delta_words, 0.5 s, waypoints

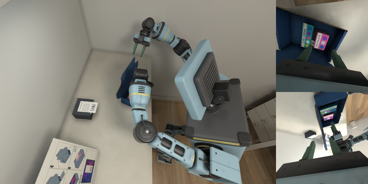R 61 596 704, -28 64 -71, 91 -6 -41, 47. L 61 747 481, -6 100 7, -34 4 -94, 64. Base. Camera 863, 9 83 54, 99 -11 0

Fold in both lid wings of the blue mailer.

R left 1 near 1 tipaway 0 L left 24 up 48 near 97 tipaway 14 ccw 31 tipright 22 close 45 B500500500
